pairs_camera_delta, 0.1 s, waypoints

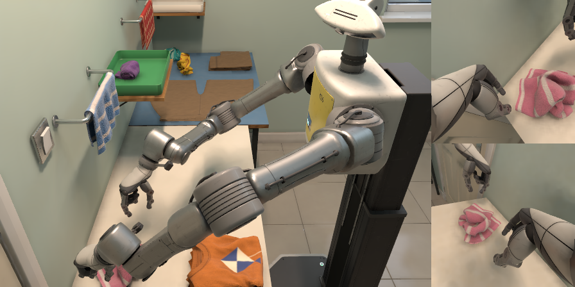R -250 215 1223, 9 89 44, -88 28 -38, 33, tips 13 16 134, 16 83 135, 7 47 80, -11 43 72. L -318 362 1040, 1 79 61, 94 20 -29, 15, tips 15 -29 134, 16 -73 136, 7 -47 81, -11 -43 71. Base. Camera 984, -1 -82 -57

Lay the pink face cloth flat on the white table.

R: position x=-30 y=+20 z=-11 rotation rx=-1.1 ry=+2.3 rz=+1.6 grip=-1 thumb thumb_x=+0 thumb_y=+1 thumb_z=+0 index index_x=+0 index_y=+0 index_z=+0 middle middle_x=+0 middle_y=+0 middle_z=+0 ring ring_x=+0 ring_y=+0 ring_z=+0 | L: position x=+4 y=+5 z=+6 rotation rx=+3.1 ry=-9.1 rz=-6.5 grip=+4 thumb thumb_x=+0 thumb_y=+3 thumb_z=+0 index index_x=+0 index_y=-2 index_z=+0 middle middle_x=+0 middle_y=+0 middle_z=-1 ring ring_x=+0 ring_y=+0 ring_z=+0 | base forward=+0 left=+0 turn_left=+0.0
